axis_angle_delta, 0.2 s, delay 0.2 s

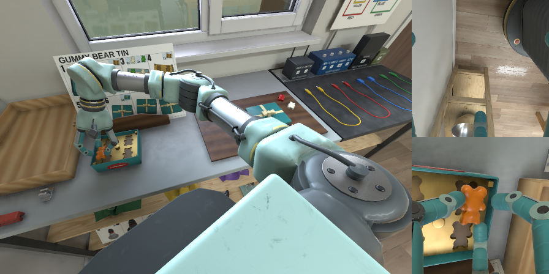R 553 48 80, -13 39 -91, 69 70 20, 37, tips 0 -28 147, 20 11 145, -25 14 147. L 223 431 168, 0 0 -100, 30 -95 0, 142, tips 0 82 147, 71 -41 147, -71 -41 147. Base. Head -37 50. Camera 86 -44 525, 51 -39 -77, -61 -80 0

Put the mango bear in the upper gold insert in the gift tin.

right position: 0.0 -0.1 -0.6; rotation: -0.08 0.15 0.98 0.5; gripper: 2.2; thumb: 0.0 0.4 -0.1; index: 0.0 0.0 0.0; middle: 0.3 -0.4 -0.2
left position: 0.0 0.0 0.0
